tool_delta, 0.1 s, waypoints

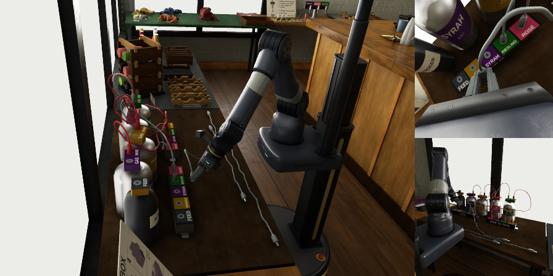R -2 753 1045, -52 85 2, 24 12 96, 16. Base. Camera 891, 3 49 87, 100 -6 0

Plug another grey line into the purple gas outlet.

R540509536500525479484 B500500500
